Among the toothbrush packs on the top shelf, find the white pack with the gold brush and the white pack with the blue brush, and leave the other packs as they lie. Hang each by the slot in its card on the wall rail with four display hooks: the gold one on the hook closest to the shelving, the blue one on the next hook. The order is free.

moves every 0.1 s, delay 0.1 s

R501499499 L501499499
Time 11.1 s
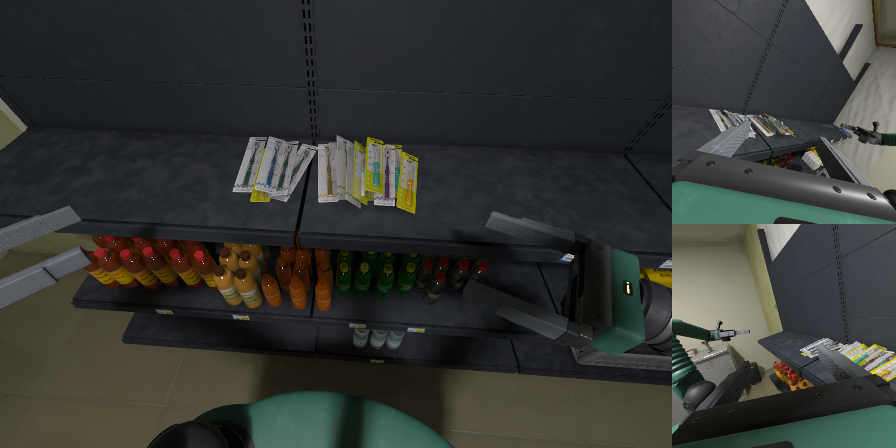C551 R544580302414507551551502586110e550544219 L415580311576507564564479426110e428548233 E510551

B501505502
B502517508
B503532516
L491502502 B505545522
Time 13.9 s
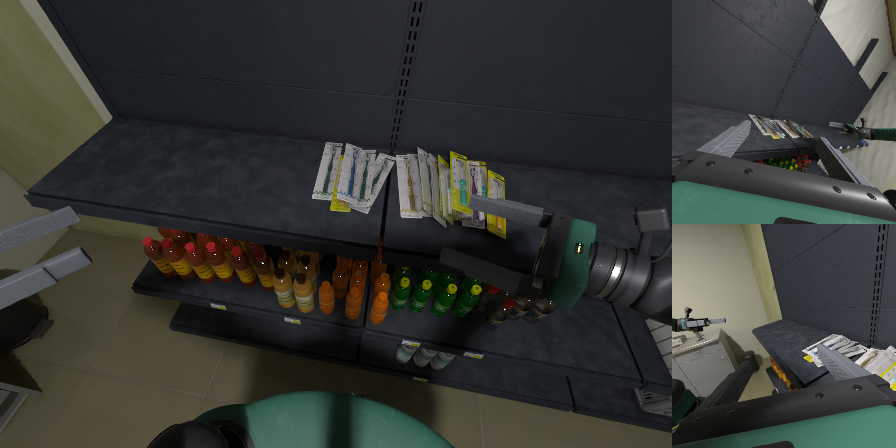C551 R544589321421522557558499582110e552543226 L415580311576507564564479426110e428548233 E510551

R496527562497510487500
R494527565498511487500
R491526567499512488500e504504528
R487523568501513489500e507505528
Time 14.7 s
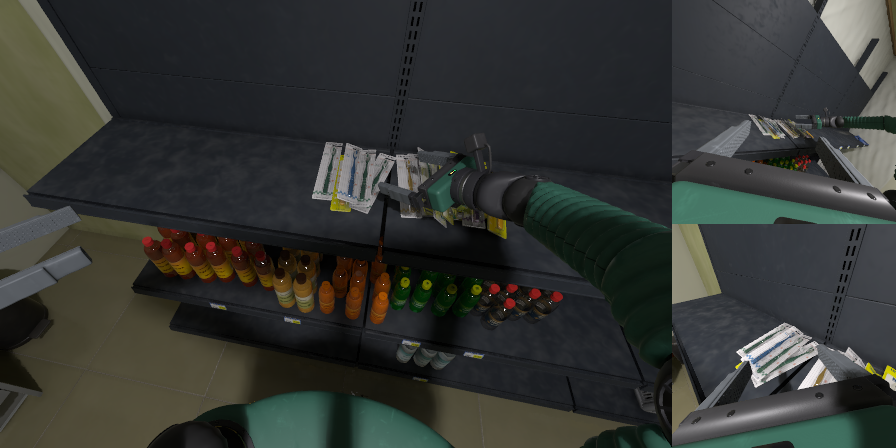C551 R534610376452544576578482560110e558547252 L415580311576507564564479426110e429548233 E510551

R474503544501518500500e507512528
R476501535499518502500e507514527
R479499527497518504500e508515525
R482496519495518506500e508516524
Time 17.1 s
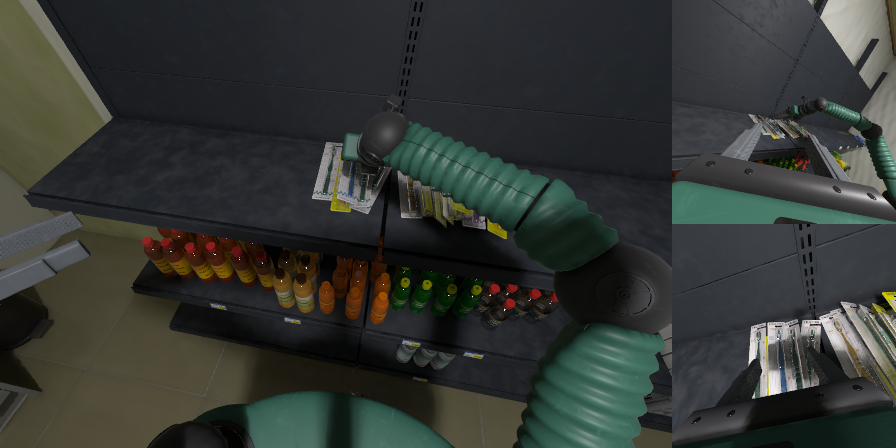C551 R516616392496571571599514491063e569569283 L415580310576507564564479426060e429548233 E510551

R499506507502502508460 L501498499500500500462
R499507508502503509500
R499508508502503509500
R498509509502503508500
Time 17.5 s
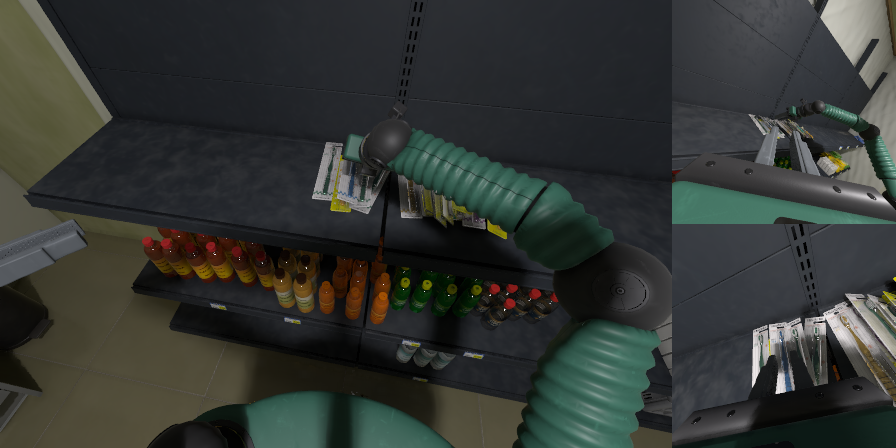C551 R516619395491569572596524488023e570571284 L415580310576507564564478426022e429548233 E510551

R497512509502502507500
R496515510502501505500
R496517509501501503500
R496515508
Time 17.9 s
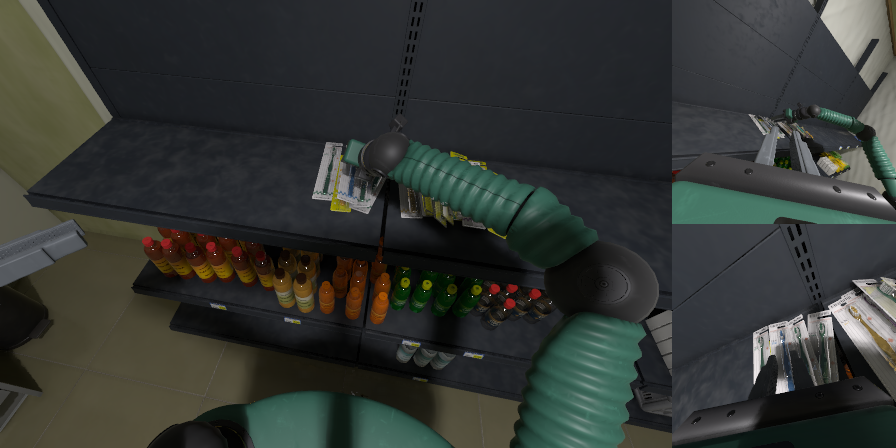C551 R514625400488566574593533486023e571575287 L415580310576507564564478426022e429548233 E510551

R496512505
R497508503
R499505501
R500502500
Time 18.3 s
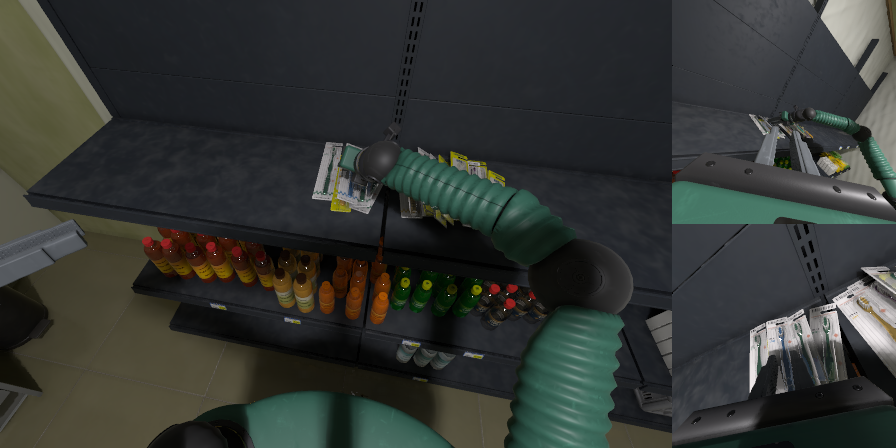C552 R512631402488566574593534486023e569578290 L415580310576507564564478426022e429548233 E510551

hold
hold
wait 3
R501497498 L502497497
hold
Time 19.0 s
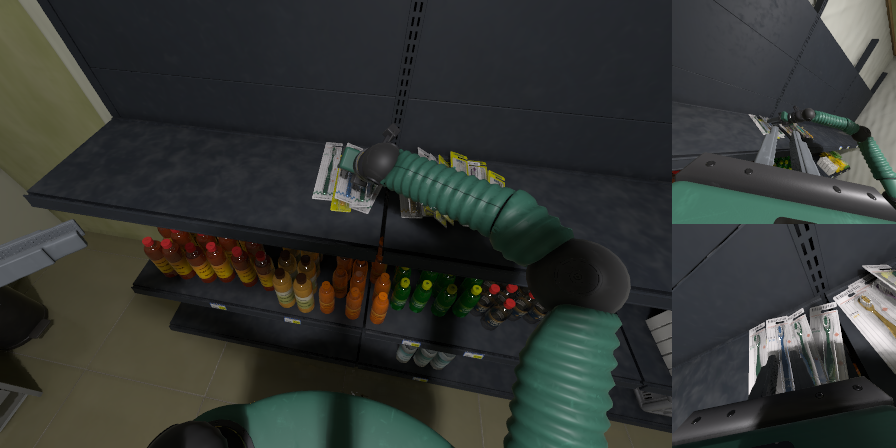C552 R512631402487566574593534486023e569578290 L415580310576507564564478426022e429548233 E510551

hold
L501498499
R501498499
R501498499500500500495
hold
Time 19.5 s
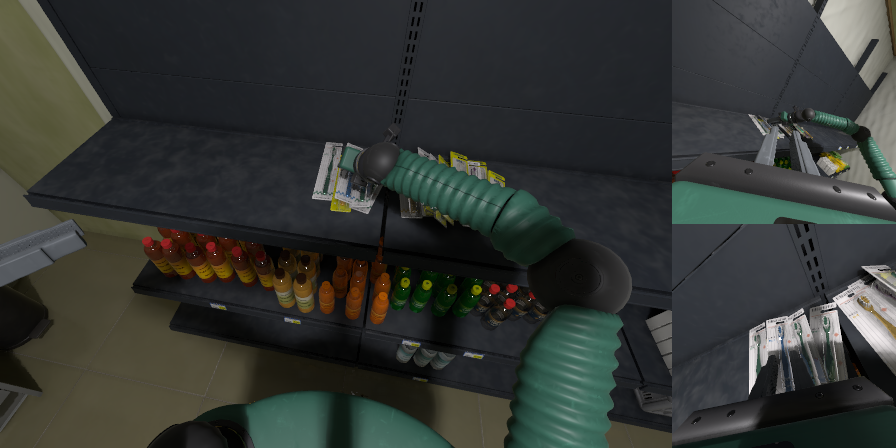C552 R512631402487566574593533486023e569578290 L415580310576507564564478426022e429548233 E510551

R501498498500500500495
hold
R501498499500500500495
hold
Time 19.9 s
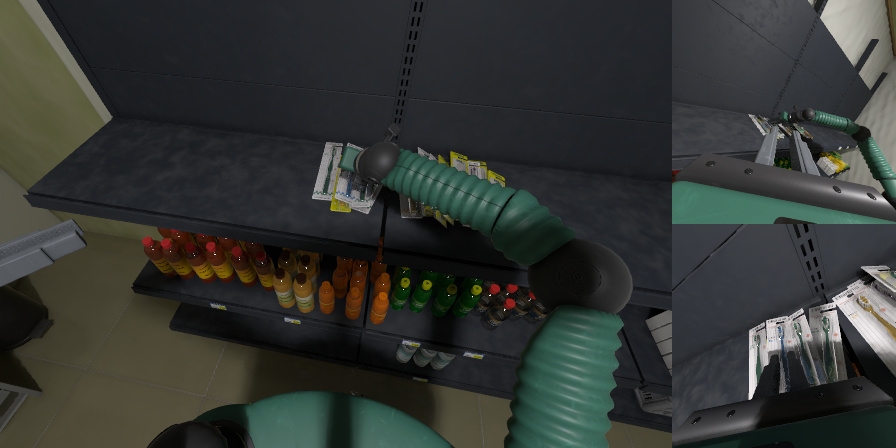C552 R512631402488566574593533486015e569578290 L415580310576507564564478426022e429548233 E510551

hold
R501496499
R502494499
R505489498
R507485497
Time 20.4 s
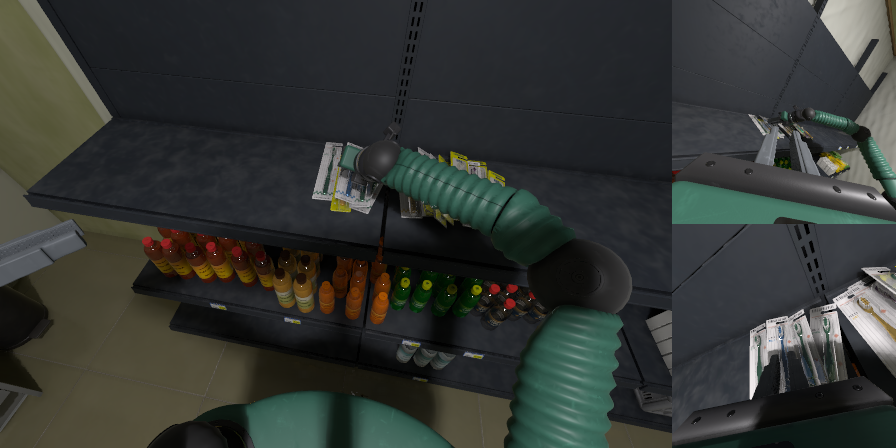C552 R513630402488566574593533486015e570577290 L415580310576507564564478426022e429548233 E510551

R511479494
R516473491
R523471486500500499500
R529473482500500498500
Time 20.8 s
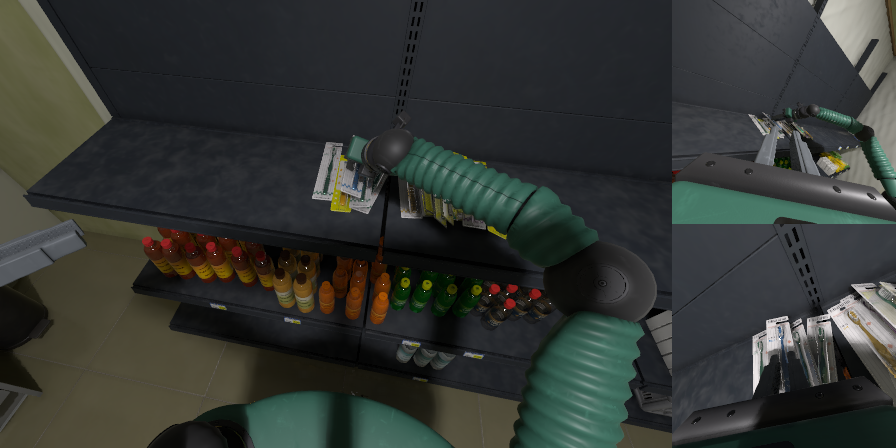C552 R518620399488566574593533486015e574573284 L415580310576507564564478426022e429548233 E510551

R536479479500500497500
R542485476501501496500
R547491473501501494500
R549494471500501493500
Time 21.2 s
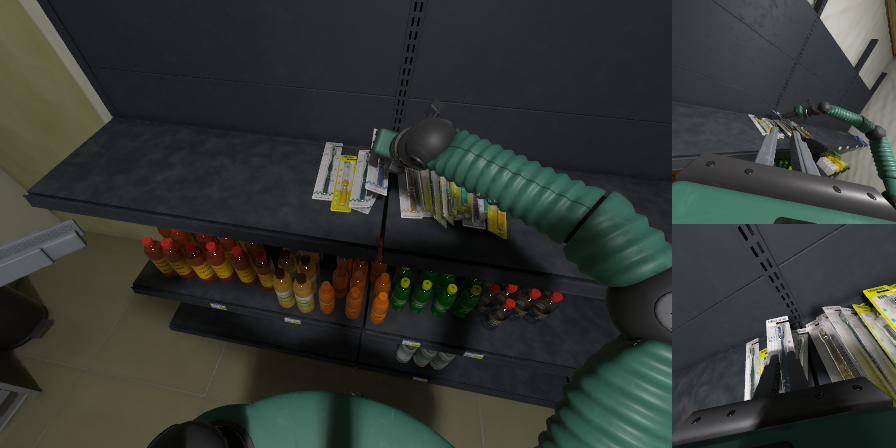C552 R531613392491565575595529486015e581567275 L415580310576507564564478426022e429548233 E510551

R550496471500501493500e521490464
R550496471500501493500e520492464
R550496471500502493500e518493463
R550496471500502493500
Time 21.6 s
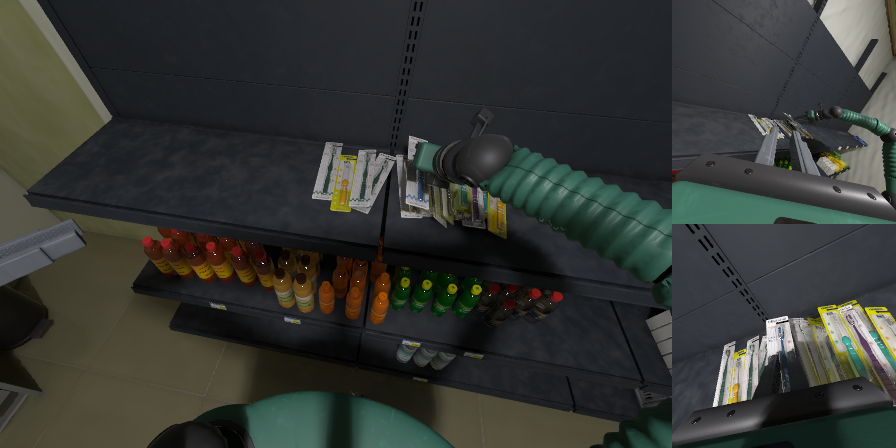C551 R552611380499565576597520485015e589562259 L415579310576507564564478426022e429548233 E510551

R550496471501501493500
R550496471501501494500
R550496471500501494500
R549496471500501493500
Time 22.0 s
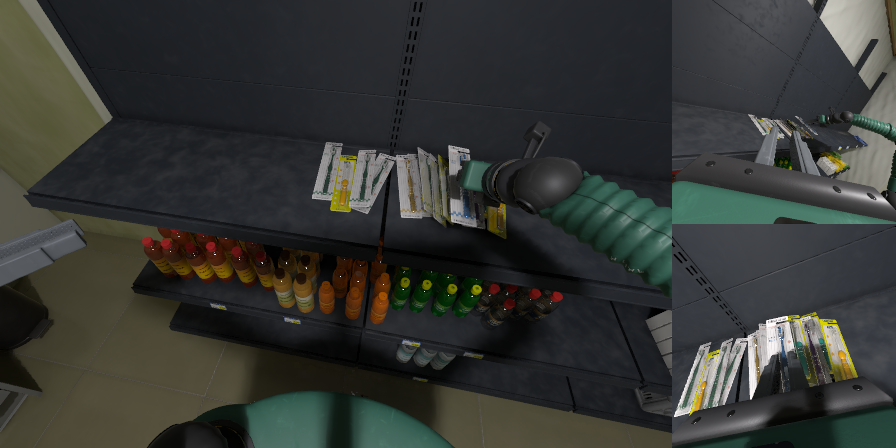C551 R572610368507563577598510483015e596560242 L415580310576507564564478426022e429548233 E510551

R544496474501501494500
R538496478501501495500
R527497484500501496500
R517498490500501497500
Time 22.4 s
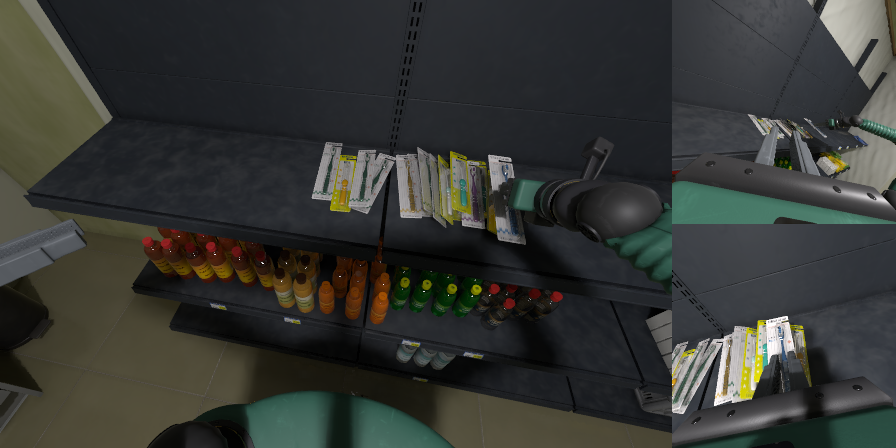C551 R591608357513562578598502482015e601564229 L415579310576507564564479426022e429548233 E510551

R508498495
hold
hold
hold
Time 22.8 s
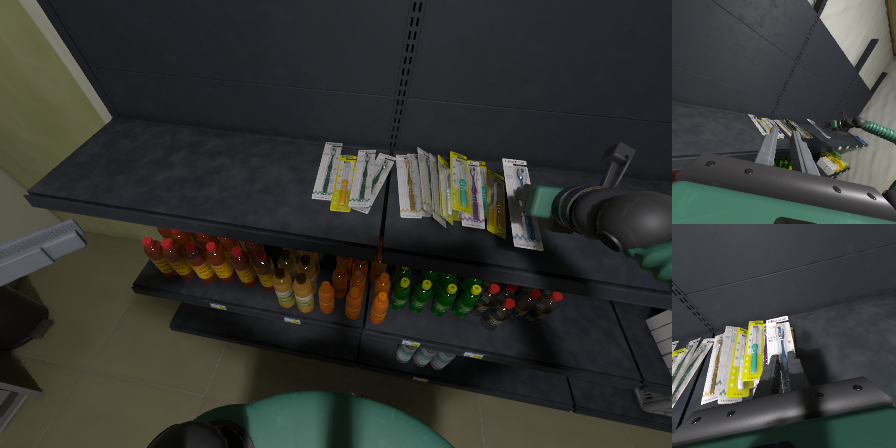C551 R595608355515561577598499481015e602565226 L415579310576507564564479426022e429548233 E510551

hold
hold
R499499500
hold
R500499500
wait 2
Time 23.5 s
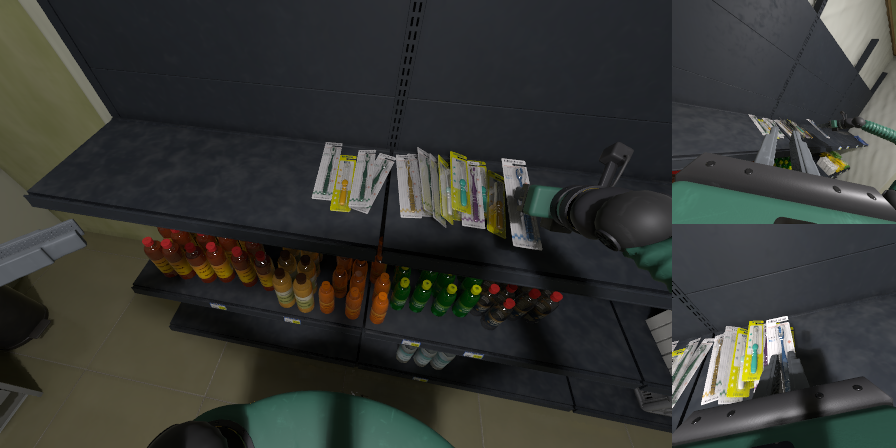C551 R595608355515561577598499481015e602564226 L415579310576507564564479426022e429548233 E510551

hold
L501499501500500501500
L502501505499500502500
L505503511498501504500
L509505518496501506500e504498506
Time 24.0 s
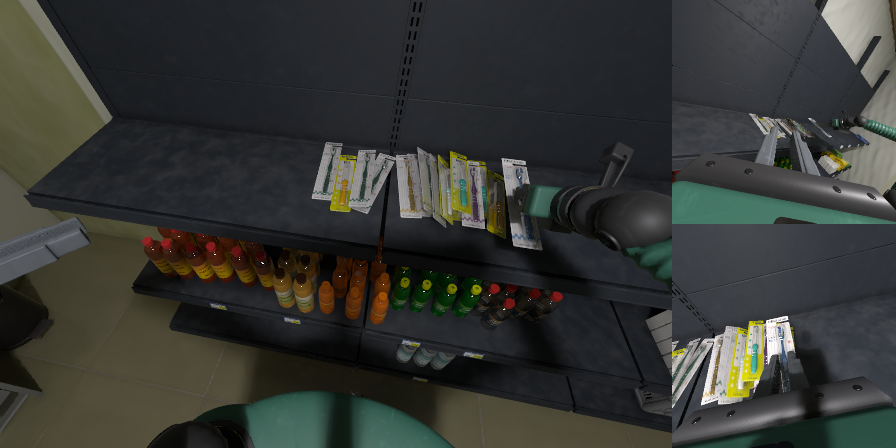C551 R595608355515561577598499481015e602564226 L416580312576509564565479427022e429548234 E510551

L512507525495500508500e506497508
L514509531495500510500e509496512
L518512536494501513500e511495515
L522514541494501515500e513494517
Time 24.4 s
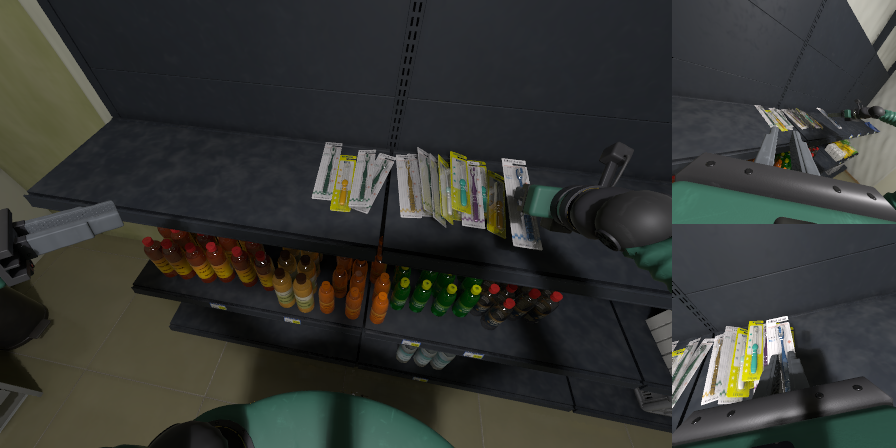C551 R595608355515561577598499481015e602564226 L423585326575527561566483427022e432546239 E510551

L526515546494500517500e516494519
L531516550495500519500e520495521
L537517554497501521500e522496522
L544517557499501522500e524496523
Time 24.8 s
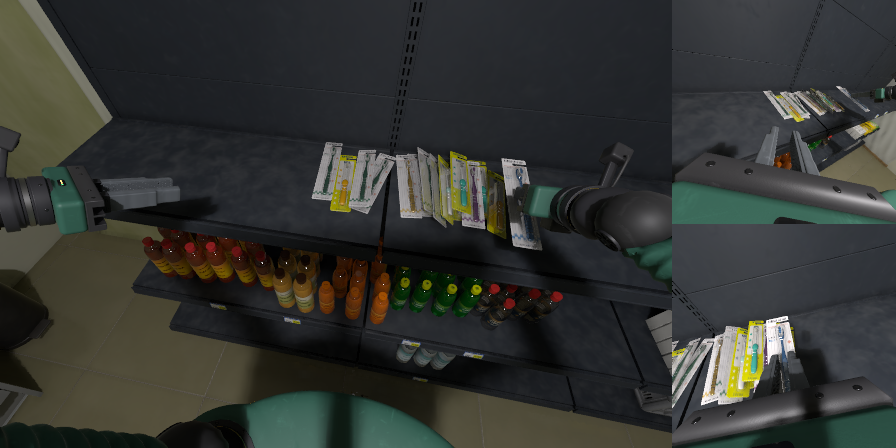C551 R595608355515561577598499481015e602564226 L434591344567547557567494426022e437545245 E510551

L551517558502501522500
L560516557505501522500
L570513555508502521500
L576506552510500515500e526502518
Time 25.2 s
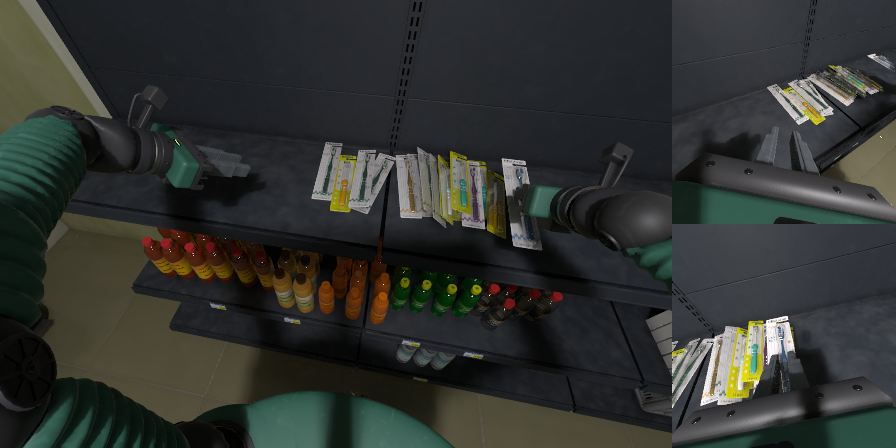C552 R595608355515561577598499481015e602564226 L458599368551564557563517424022e448544255 E510551

L576498549511496505500e524504517
L574494543510492497500e520505517
L574494537509491491500e519505517
L575497530508490487500e519506518
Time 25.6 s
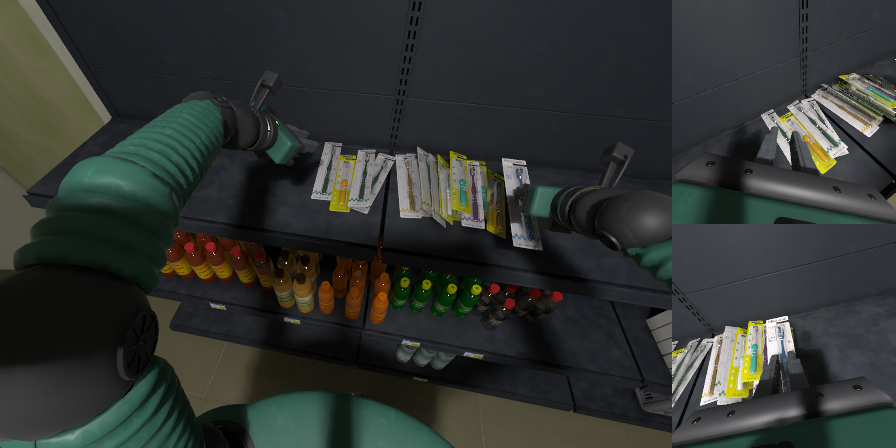C552 R595608355515561577598500481015e602564225 L490599388543559568566530431022e459545263 E510551

L574503523505489485500e519508519
L572507516503488483500e517510520
L568510509500487482500e515510520
L562513502498487480500
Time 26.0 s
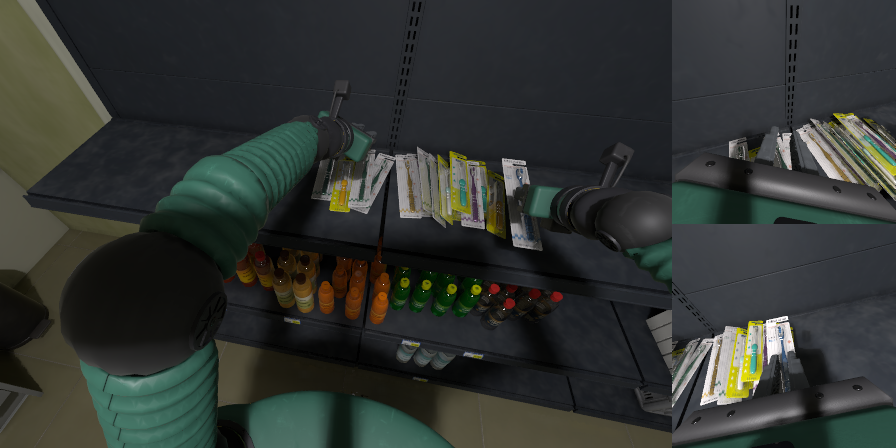C552 R595608355515561577598500481015e602564225 L525603397542546578583514446022e469550274 E510551

L557515496496486479500e512512521
L549518491493485479500e511513521
L542518488493486483500e509514521
L531514490496489492500e506514522
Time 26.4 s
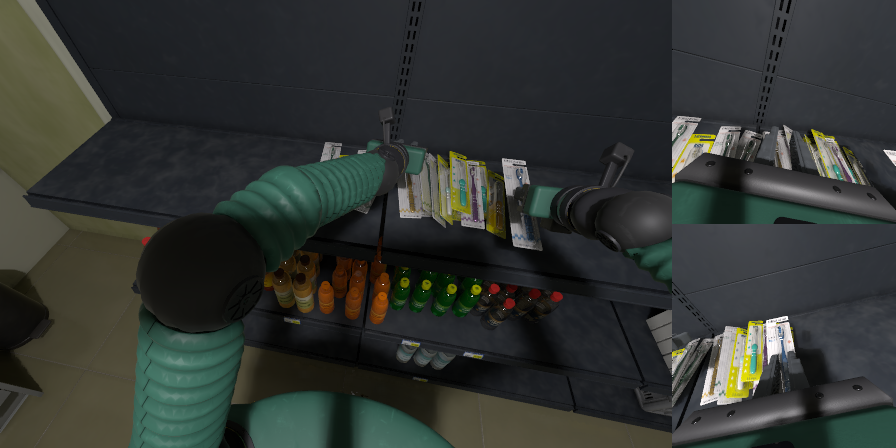C551 R595608355515561577598500481015e601564225 L545610395539542582592488463022e472554280 E510551

L521511491499492500500e503514522
L513507491500494504500e500513521
L508505490499495505500e499513520
L503503490497494505500e497513519
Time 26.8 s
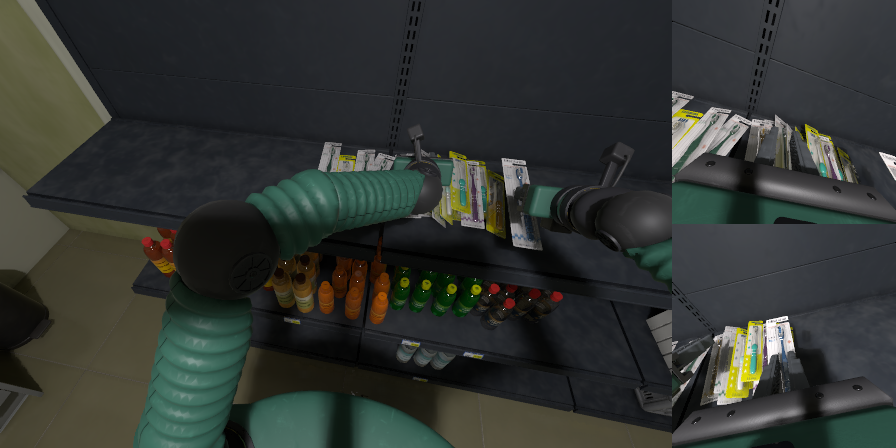C552 R594608355515561577598500481015e601564225 L554615391529544585596488474022e474559289 E510551

L499501490496494505500e496513518
L495500489494494504500e495512517
L493499489494495504500e494511515
L491498490494495503500e494510514
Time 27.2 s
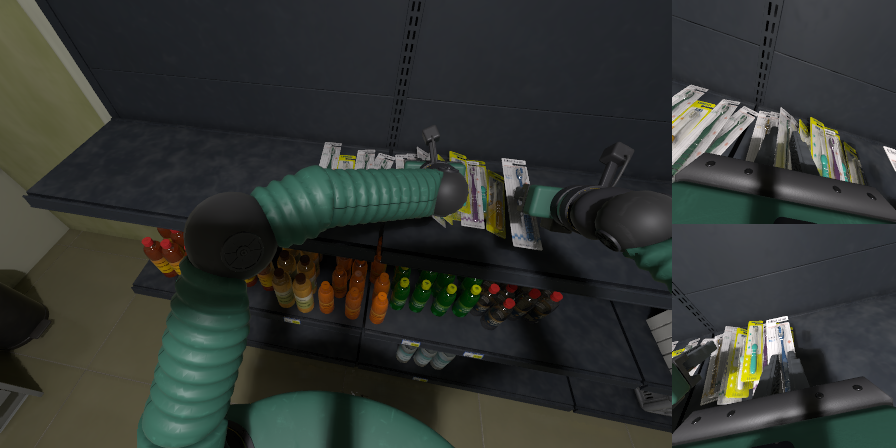C552 R594608355515561577598500481015e601564225 L553616387518551584598493484022e472564296 E510551

L489497491493496503500e494509512
L488496491493496503500e494508510
L489496491494497502500e495508509
L490497493495498501500e496507508
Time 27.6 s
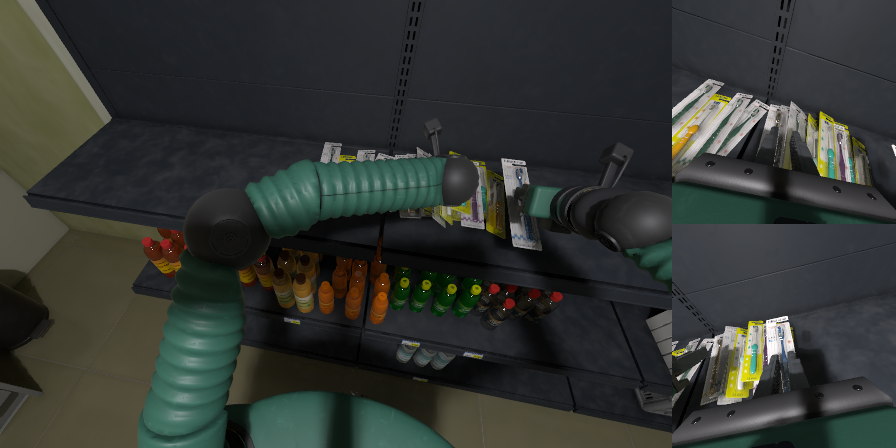C552 R594608355515561577598500481015e601564225 L549616383511560579599496490022e469567301 E510551

L491497494495498501500e497506506
L492497495496498501500e499505505
L494497496497499501500e499504504
hold
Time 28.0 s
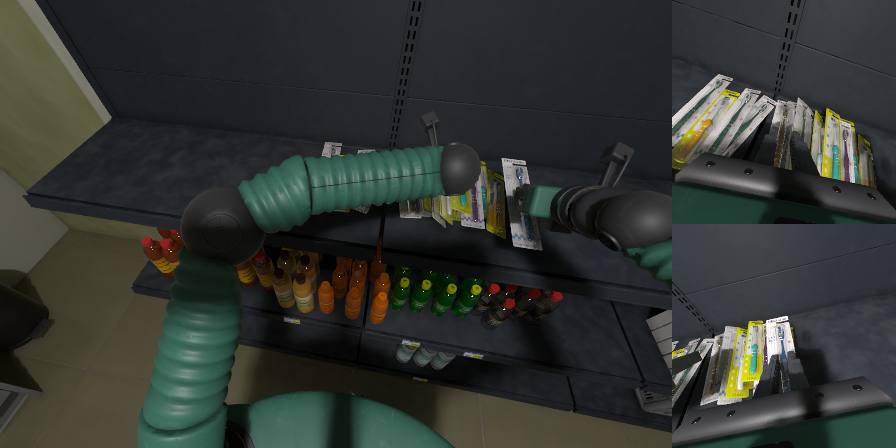C552 R594608355515561577598500481015e601564225 L546615381508565575600497492022e467569303 E510551

L498498498
hold
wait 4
L497499500
hold
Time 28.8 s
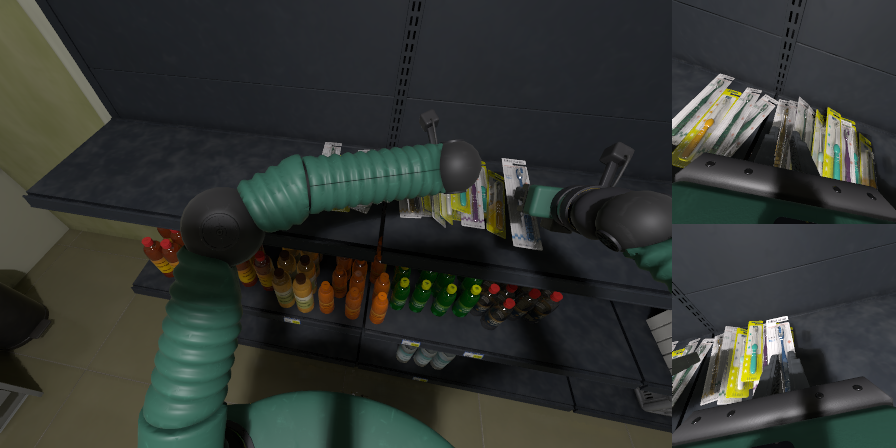C552 R595608355515561577598500481015e601564225 L545614381507566575600497492022e466570304 E510551

L497498499
L498498499
hold
hold
L499502502
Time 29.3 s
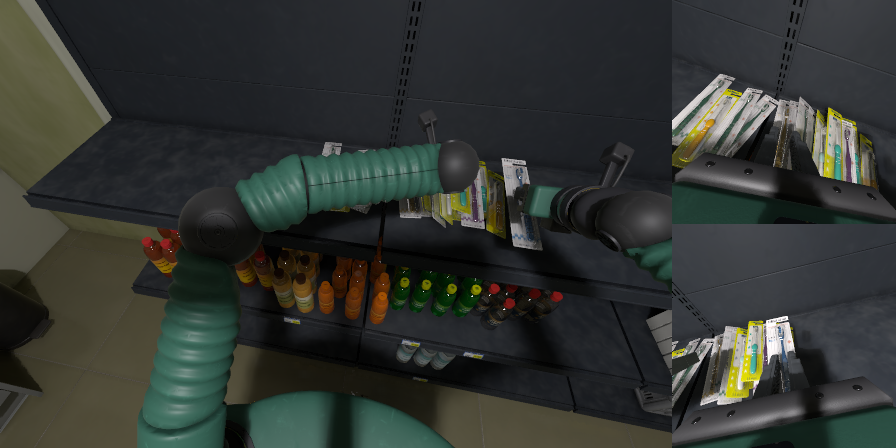C552 R595608355515561577598500481015e601564225 L545615381507566575600497492022e466569304 E510551

L500506506
L502513511
L503518515
L503522517
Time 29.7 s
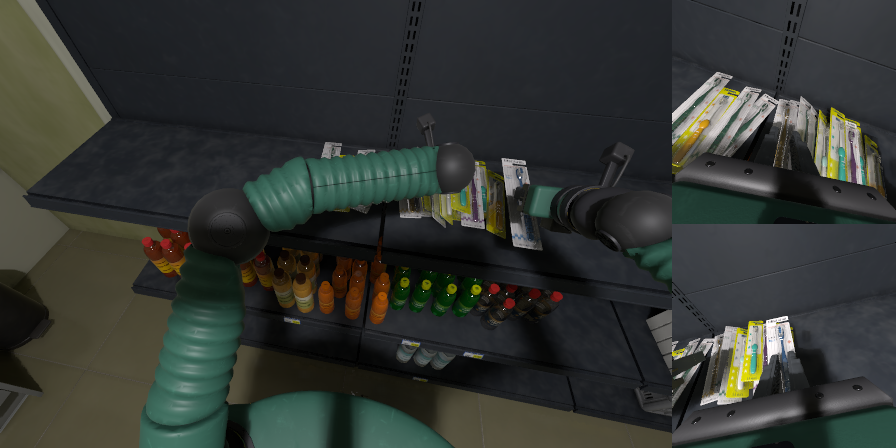C551 R595608355515561577598500481015e601564225 L546619385507566575600498493022e467572305 E510551

L502524517500501499500
L501521514
L501518510
L500512506
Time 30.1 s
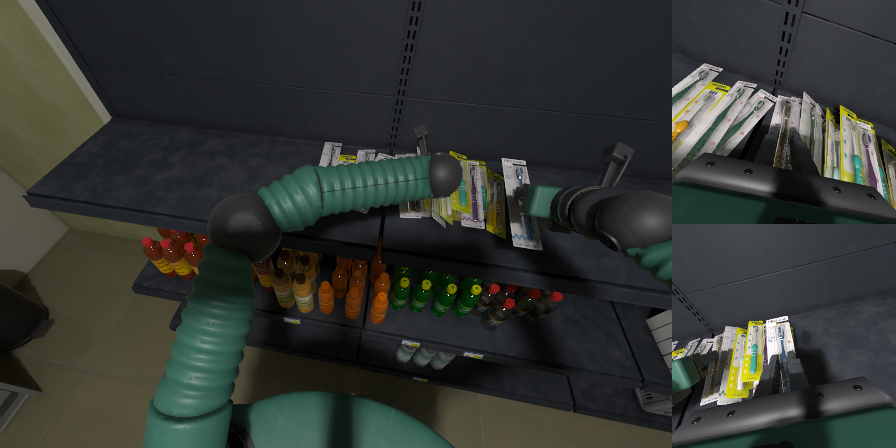C552 R594608355515561577598500481015e601564225 L547629392508566574600497492022e470578309 E510551

L499508503
L499504501
L499502500500500500500
hold
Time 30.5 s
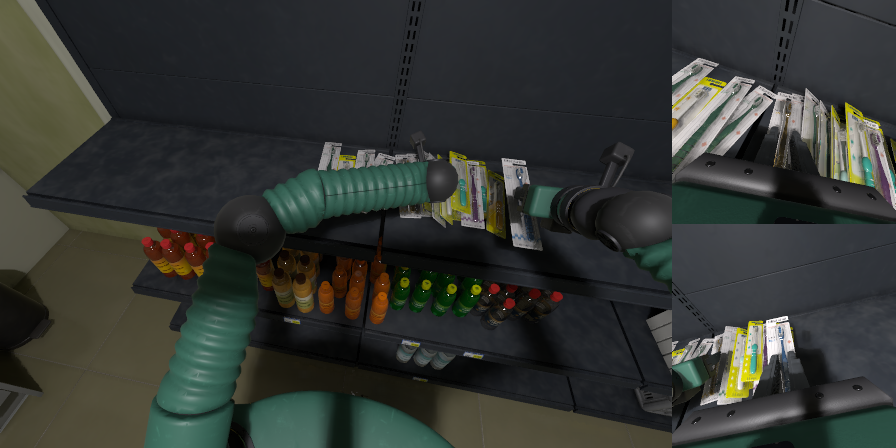C552 R594608355515561577598500481015e601564225 L548633393508566575600497492022e470580311 E510551

hold
hold
L499498499500500500495
hold
hold
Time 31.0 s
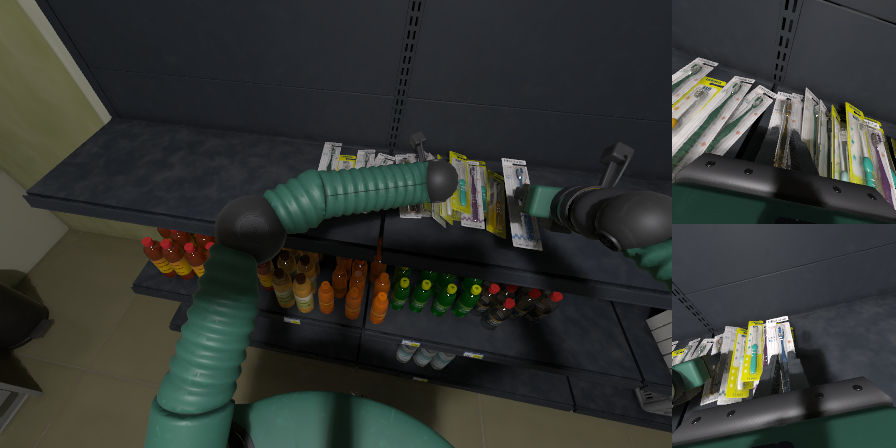C552 R594608355515561577598500481015e601564225 L548633393508566574600497492017e471581311 E510551

L498498499500500500495
hold
hold
hold
L499496499500500500495
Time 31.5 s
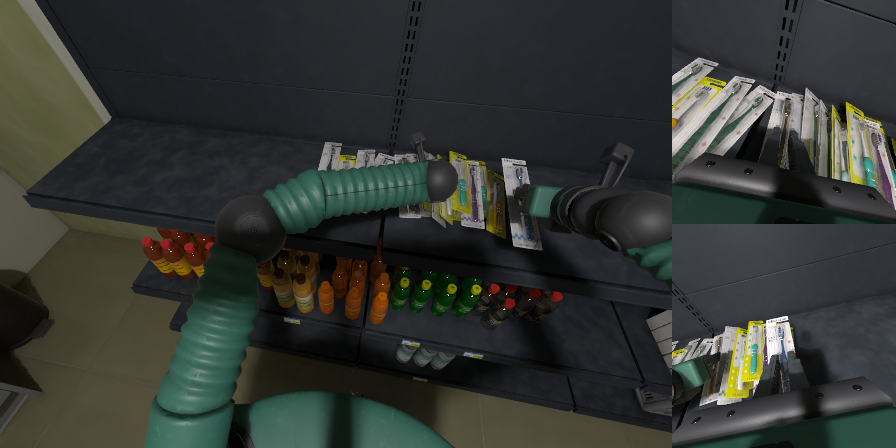C552 R594608355515561577598500481015e601564225 L547633393508566574600497492015e471581311 E510551

L498491499
L497486499
L493480498
L488474496
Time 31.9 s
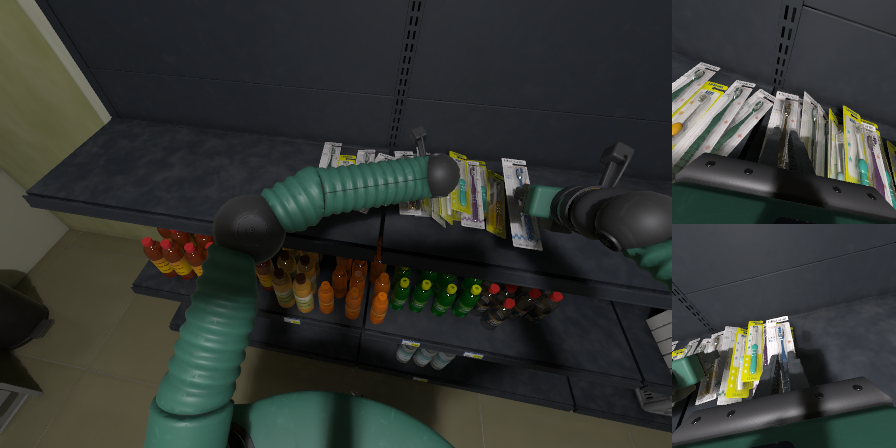C552 R594608355515561577598500481015e601564225 L547630393508567574600497492015e470580310 E510551

L481470495
L473470492501501500500
L464474490
L455481488501501500500e458479486
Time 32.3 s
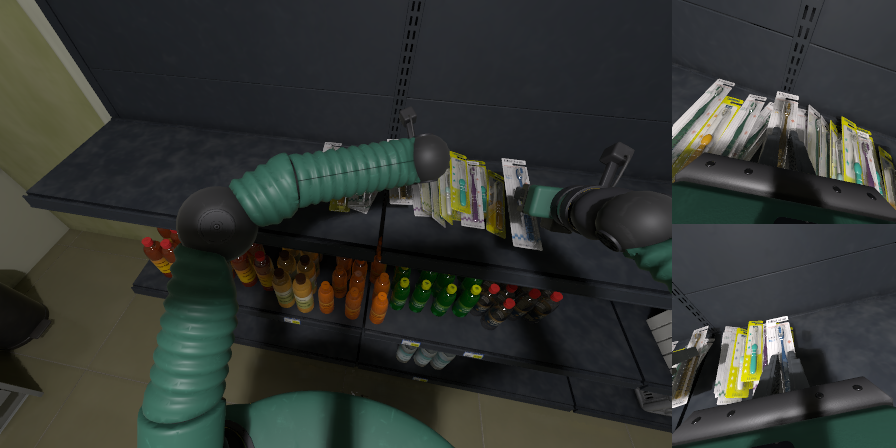C552 R594608355515561577598500481015e601564225 L536617390509565575600497491015e459570305 E510551

L449487488500502500500
L446490487500503501500
L445492486501503501500
L444493485501502501500
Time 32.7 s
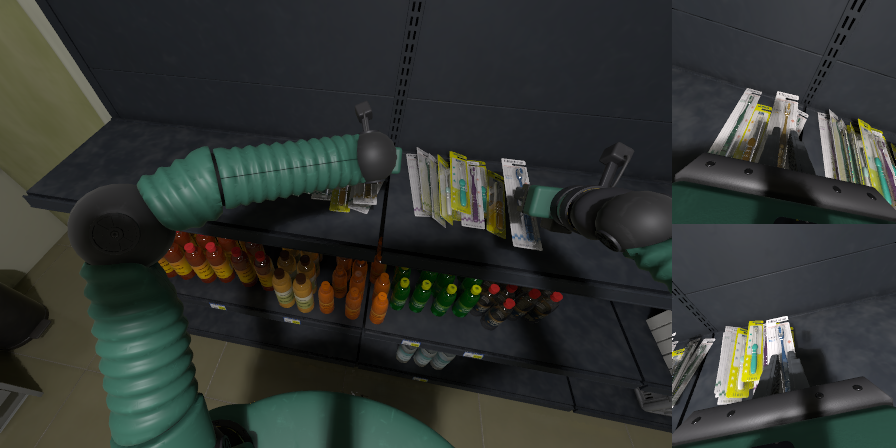C552 R595608355515562577598500481015e602564225 L517613386511564576599498487015e443563298 E510551

L444493485501502501500
L444493486501502501500e456496468
L447494487501502500500
L452494489500502500500
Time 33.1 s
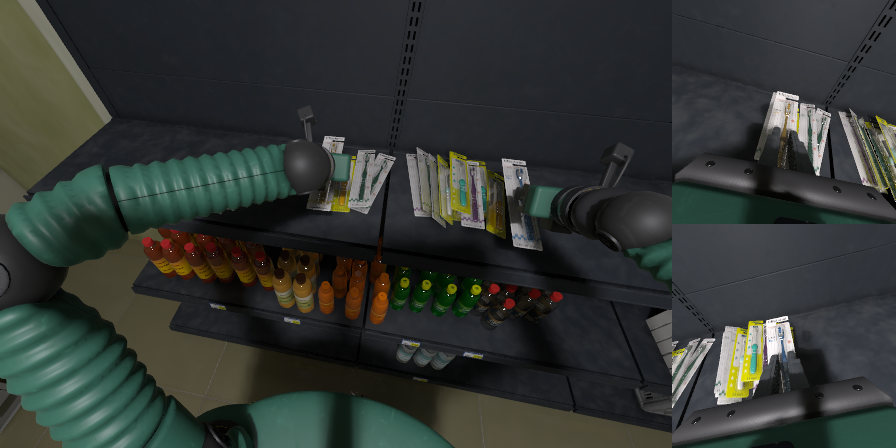C551 R595608355515561577598500481015e602564225 L491610380513562577599499483015e420558280 E510551

L462495491500502500500
L474496493
L485497496
L494498498500500501500
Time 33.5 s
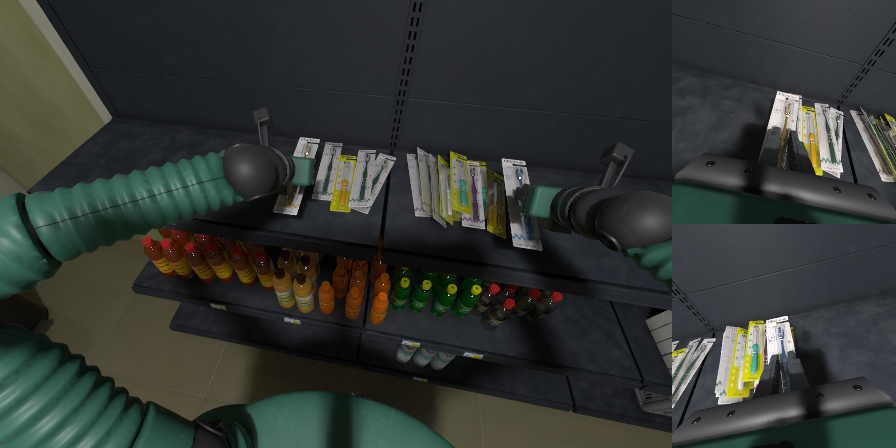C551 R595608355515561577598499481015e602564226 L480609377515562577598499482015e411561275 E510551

L499498499
hold
hold
E495498
E477492
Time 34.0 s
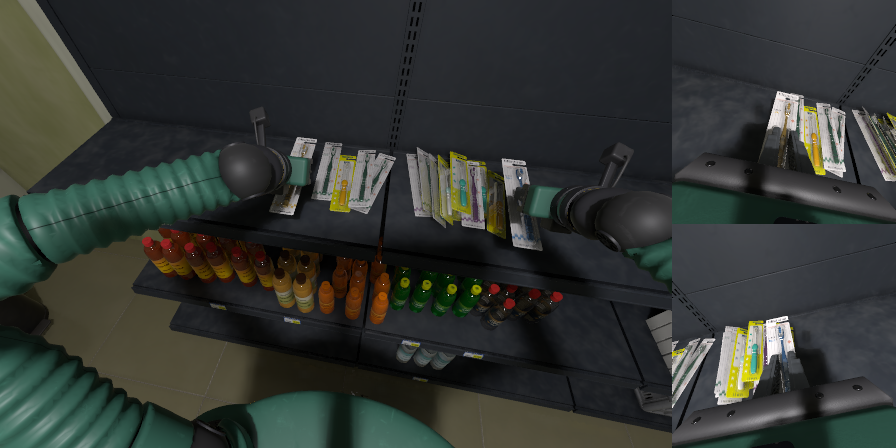C551 R595608355515561577598499481015e602564225 L479609377514562577598500481015e410561274 E510551

E449482
E417470
E389459
E366451
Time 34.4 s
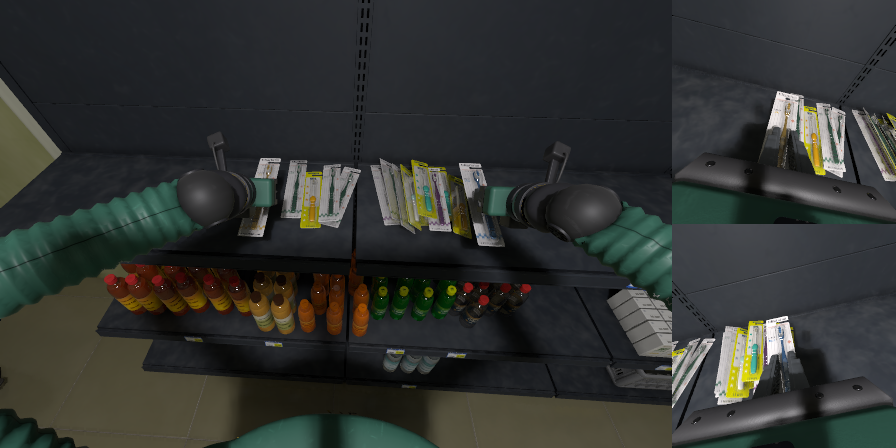C547 R562610373496561579600499505015e600566249 L445611367495562578600500506015e402563250 E497546

E352446
L500499499501500500500 E346445
E351446
E366451
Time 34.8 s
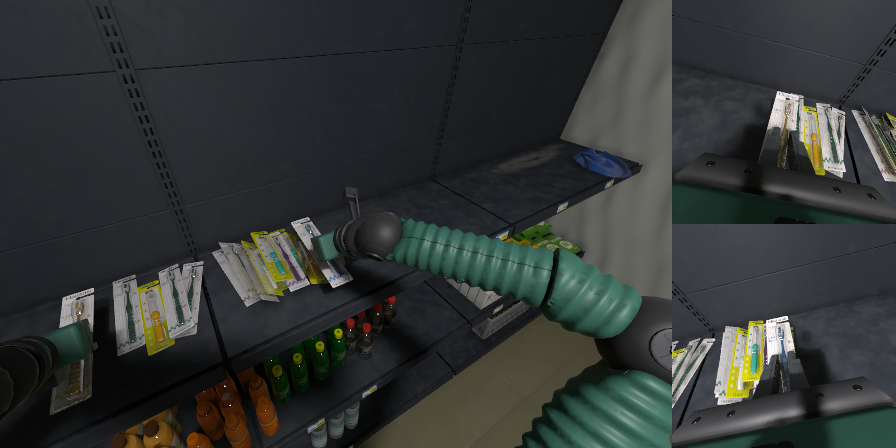C535 R477614383455561565582500558015e575570298 L380615316455562564582500558015e406567194 E465535

E389459
E419471
E452483
L501498499
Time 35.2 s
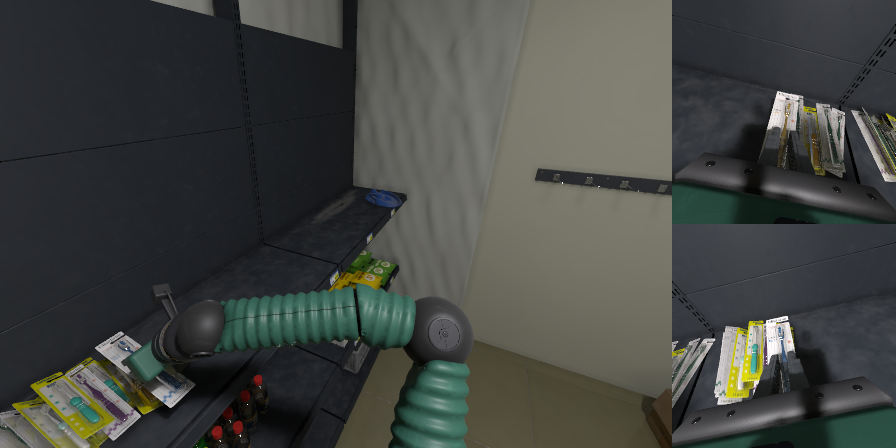C523 R398619347427561531539500592015e526575327 L352619238427562530539500592015e439571149 E433523

hold
hold
hold
hold
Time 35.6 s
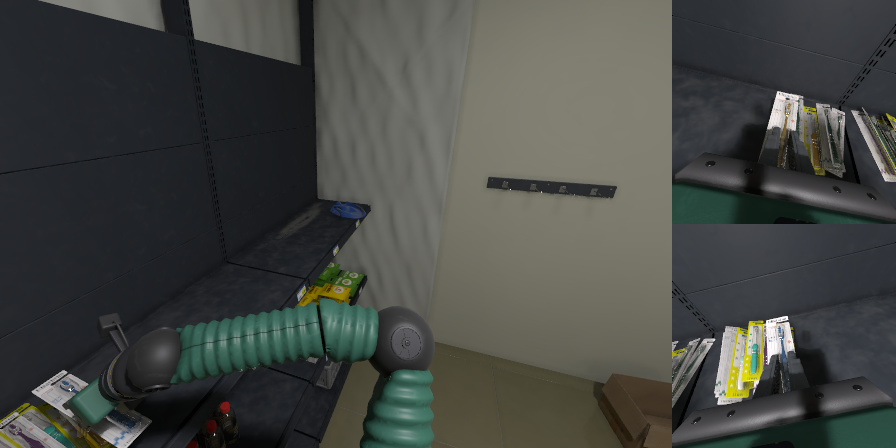C522 R392619342426561527534499594015e521575328 L352620231426562527534500594015e443572146 E430522

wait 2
B500496497
B501489490
B502481483
B502473477
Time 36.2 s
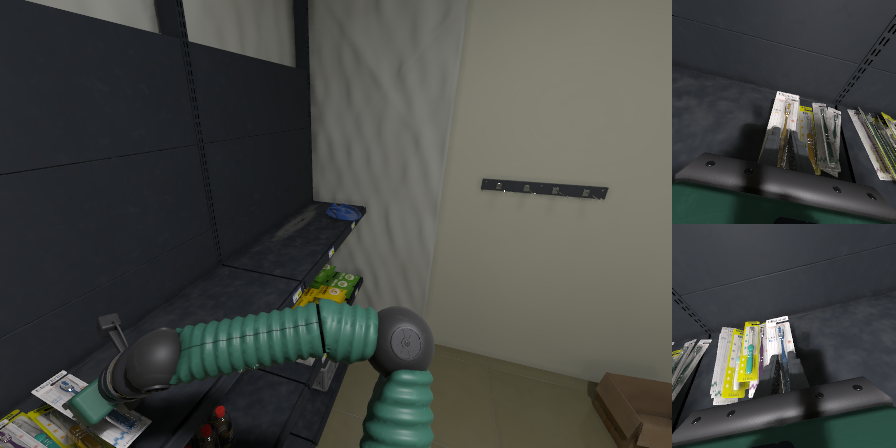C522 R393619342426561528534499594015e521575329 L352620232426562527534499594015e444572147 E430522

B502465471
B502459465
B502453460
B502447455
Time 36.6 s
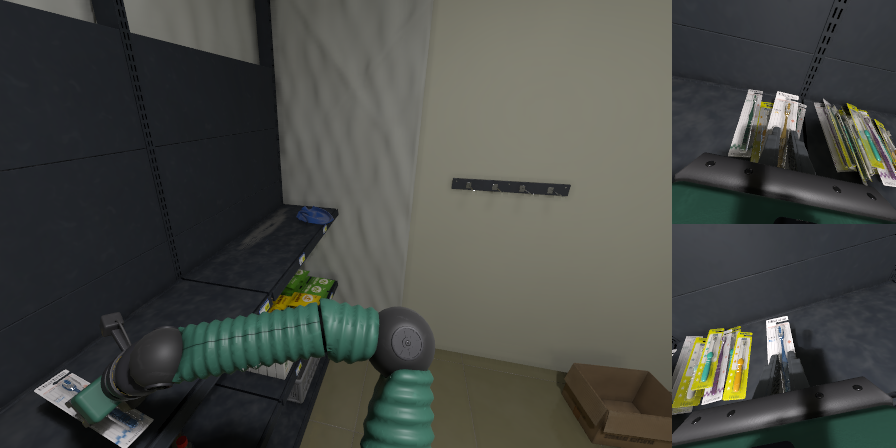C522 R393619343426561527534499594015e520576328 L352620232426562527534500594015e444572145 E430522

B502442450
B502438447
B502435444
B502433442
